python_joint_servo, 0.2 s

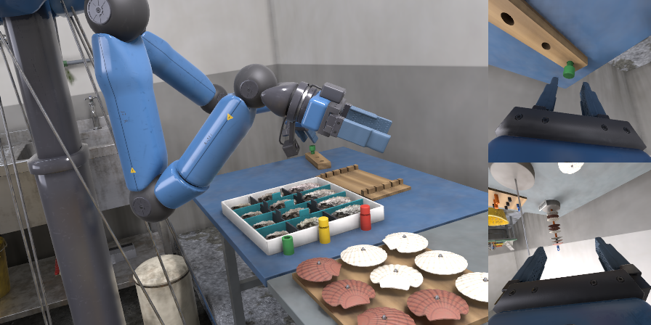R joints 32 -6 142 1 -72 0, 459 -452 327, 77 -47 -43, 52 85 0, 94. L joints 29 40 46 0 -51 0, 699 555 90, 50 28 -82, -48 88 0, 44. Torso joints 697. Base. Camera 104 -1099 501, 18 95 -26, 97 -22 -13
right.servo_j([0.564, -0.101, 2.487, 0.012, -1.255, -0.007])
right.gripper.move(0.094)
left.servo_j([0.502, 0.705, 0.806, 0.000, -0.897, -0.002])
left.gripper.move(0.044)
torso.move(0.697)
base.move(0.000, 0.000, 0.000)

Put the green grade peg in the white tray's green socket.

right.servo_j([0.565, -0.101, 2.487, 0.013, -1.255, -0.007])
left.servo_j([0.500, 0.701, 0.812, -0.002, -0.900, 0.000])
